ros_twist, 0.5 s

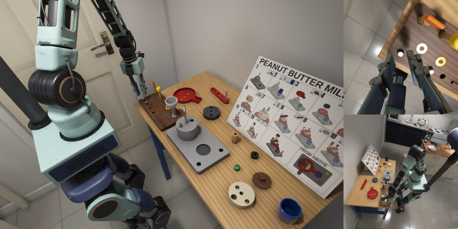R 345 240 79, 0 -1 -100, 64 -77 1, 26. Base. Camera 50 -575 640, 36 65 -67, 79 -59 -16

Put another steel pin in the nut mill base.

twist: {linear: {x: -0.001, y: 0.000, z: -0.018}, angular: {x: 0.00, y: 0.00, z: 0.00}}
gripper: {position: 0.026}
cmd_vel: {linear: {x: 0.000, y: 0.000}, angular: {z: 0.000}}
